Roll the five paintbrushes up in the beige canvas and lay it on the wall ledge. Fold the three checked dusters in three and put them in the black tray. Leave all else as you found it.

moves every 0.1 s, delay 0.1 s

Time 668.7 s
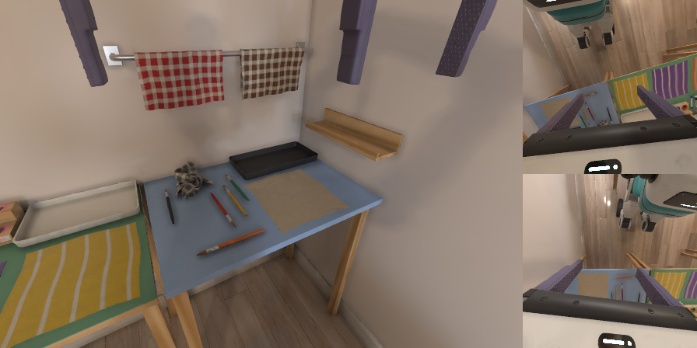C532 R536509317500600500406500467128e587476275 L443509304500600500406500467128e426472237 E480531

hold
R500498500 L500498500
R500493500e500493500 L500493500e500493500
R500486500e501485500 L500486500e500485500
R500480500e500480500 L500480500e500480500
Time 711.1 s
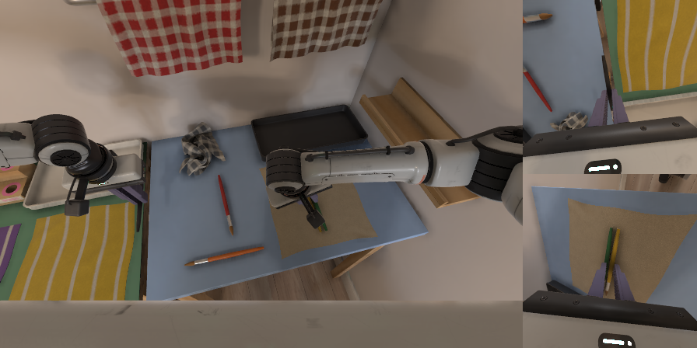C556 R533640322535590526411540480018e582563294 L423631319496599516402500479011e372533266 E500556

R497494498500501500500
R497494498
R495493499499500501500
R492491499499500502503
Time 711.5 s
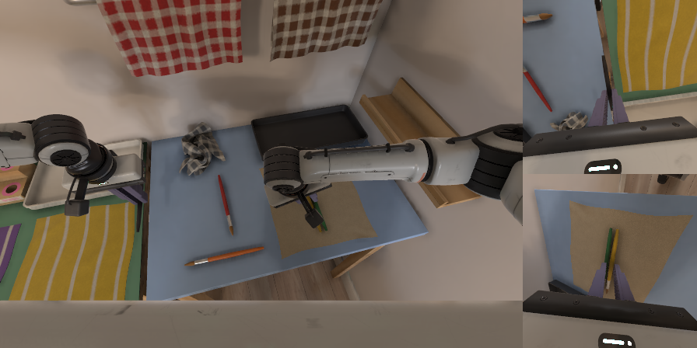C556 R532638321535590526410540481018e581562294 L423631319496599516402500479011e372533266 E500556

R487490498499499503500
R482489499499499504506
R478489500498499506500e493495504
R475491500498499507500e492495504
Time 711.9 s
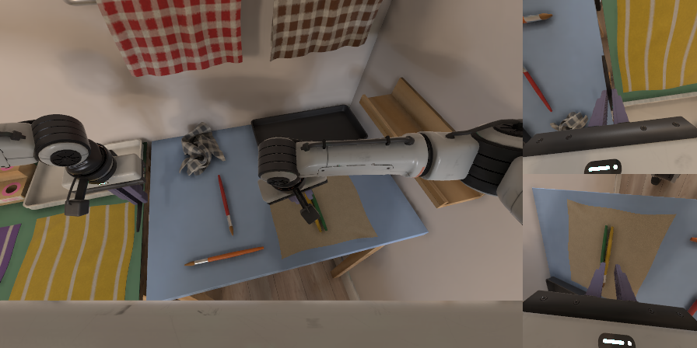C556 R526634320531592525409536480024e579561295 L423631319496599516402500479011e372533266 E500556

R472494500498499507500
R469497498498499507500
R468500498498499506500
R467502498498500506503
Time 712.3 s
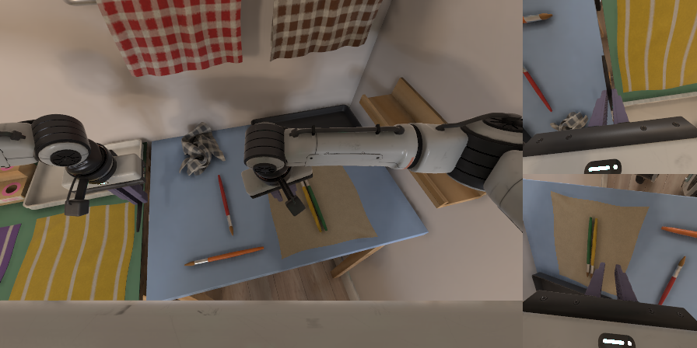C556 R514631320520595522406526477024e574560296 L423631319496599516402500479011e372533266 E500556

R467502498499499506500
R467502498499499506500
R467502498498499507500
R467502498498499507500e483502500
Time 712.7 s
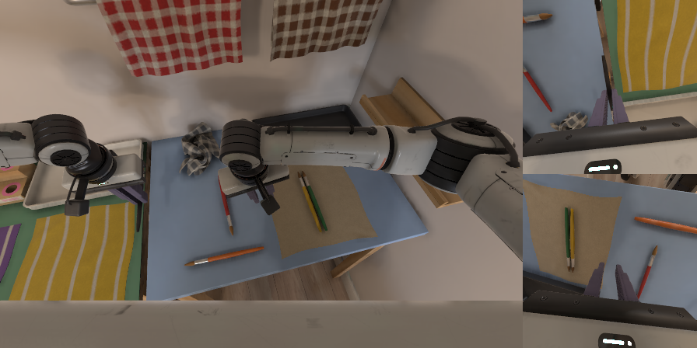C556 R499631320512597520404517476027e566563297 L423631319496599516402500479011e372533266 E500556

R467502499499499507500e482501500
R467502499499499506500
R470503499499499506500
R475505499499499505500
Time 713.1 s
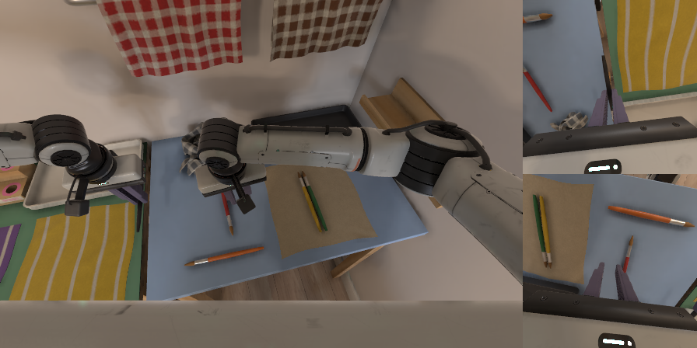C556 R484632319502598518404507474027e557564297 L423631319496599516402500479011e372533266 E500556

R483507500500499504500
R489508501
R495510501500500501500
R498510501
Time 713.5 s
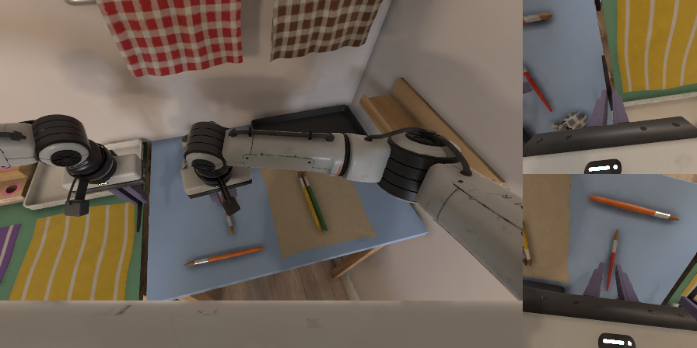C556 R476635319497598517404502473027e553566295 L423631319496599516402500479011e372533266 E500556

R500507501
R500503501
hold
hold
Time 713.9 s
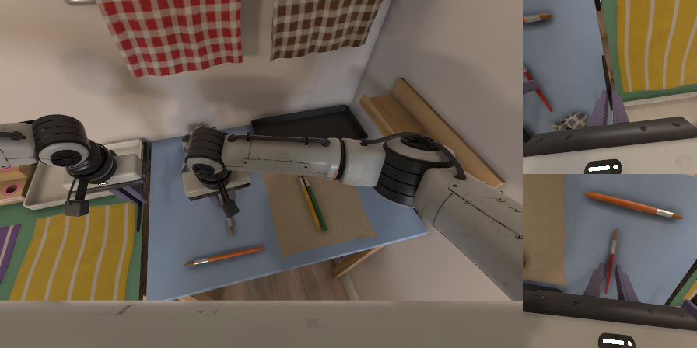C556 R476638320496599517404501473027e552568295 L423631319496599516402500479011e372533266 E500556

R500503500
R500506501
R499507501
R499507501
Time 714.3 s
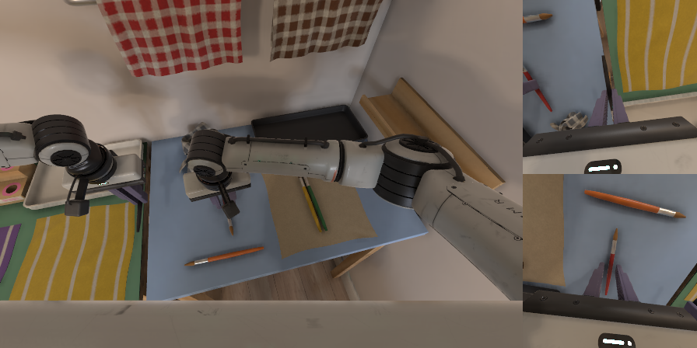C556 R476640320496599517404501473027e552568294 L423631319496599516402500479011e372533266 E500556

R500507501
R500506501
hold
R500501500
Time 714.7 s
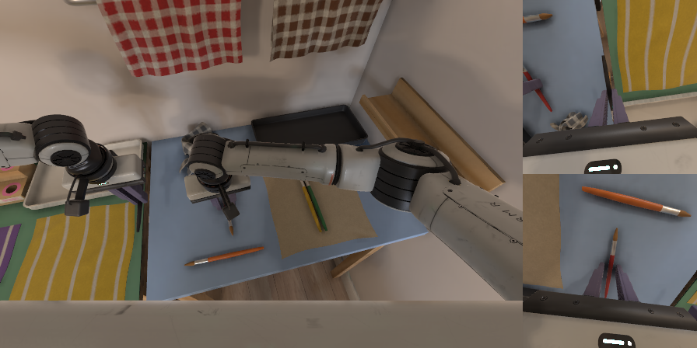C556 R475643320496599517404501473027e551569294 L423631319496599516402500479011e372533266 E500556

R500500500500499500492
hold
hold
hold
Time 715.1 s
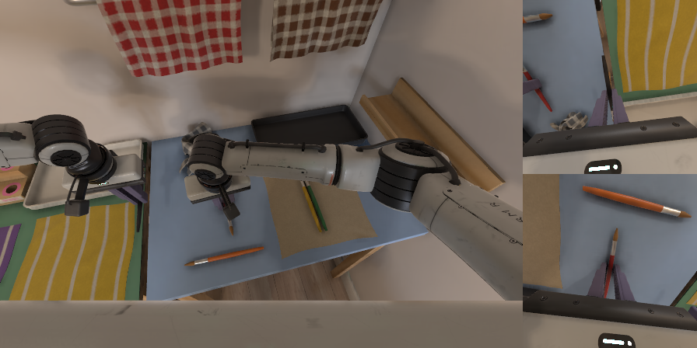C556 R475643320496599517404501472019e551569294 L423631319496599516402500479011e372533266 E500556

R500500500500501500491
hold
hold
R500500500500500501494
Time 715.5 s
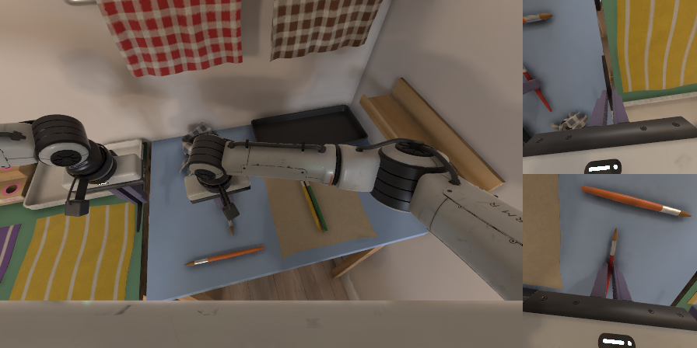C556 R475643320496599517404501473011e551569294 L423631319496599516402500479011e372533266 E500556

R500500500500499501494
R500500500500500500494
hold
hold
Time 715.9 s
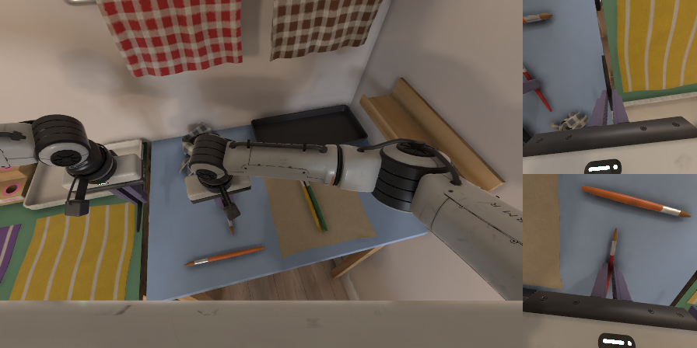C556 R475643320496599517404500473011e552570294 L423631319496599516402500479011e372533266 E500556

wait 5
R500499500
R501497500
R501494500
R501492499
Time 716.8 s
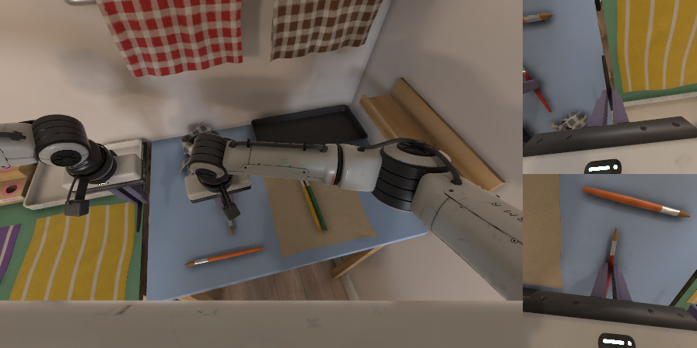C556 R476642320496599517404501473011e552569294 L423631319496599516402500479011e372533266 E500556

R502490499
R503490499e503492504
R506490499500500499500
R511491500501500498500
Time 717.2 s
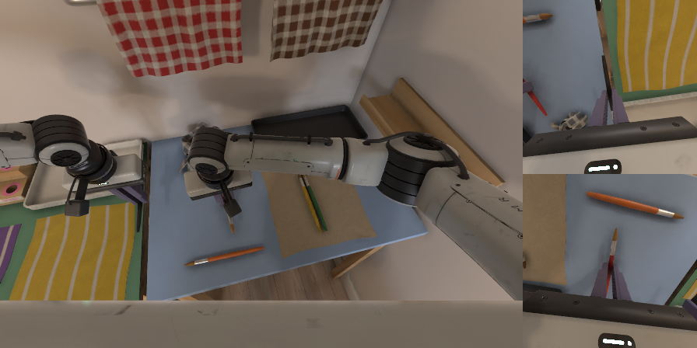C556 R477638320496598517404501473011e553567295 L423631319496599516402500479011e372533266 E500556

R518493500501500496500
R526495501501501494500
R532497502502501492500
R536498502502501491500
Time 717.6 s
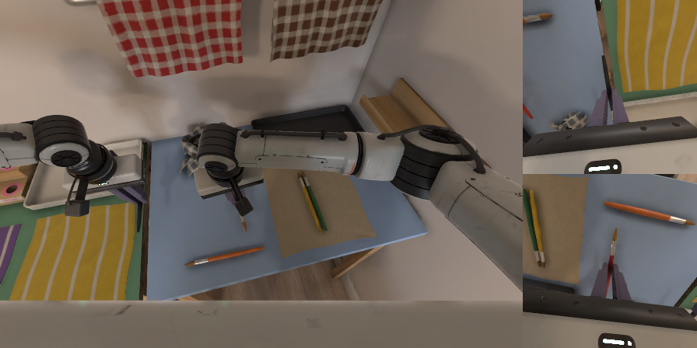C556 R486635320503598519404508474011e558565296 L423632319496599516402500479011e372533266 E500556

R537499502502502491500
R538499502502502491500
R538499502502501491500e516493502
R537499502502501491500
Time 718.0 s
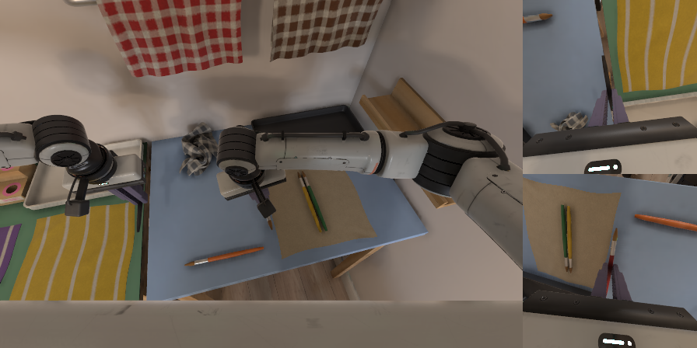C556 R502634321516596522405521476011e565564296 L423632319496599516402500479011e372533266 E500556

R537499502502501491500
R537499502502501491500
R534499501502501492500
R529500501502501493500
